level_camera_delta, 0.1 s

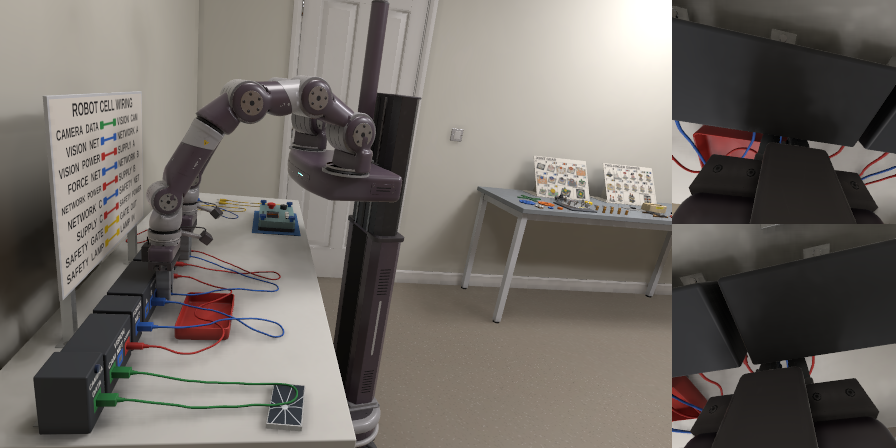R -372 481 1119, 1 100 0, -15 0 99, 15. L -339 480 888, 0 100 0, -15 0 99, 15. Base. Camera 1322, 3 29 96, 99 -12 0

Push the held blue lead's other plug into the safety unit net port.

R499501500500500500510 L498500500500501500510 B500500500
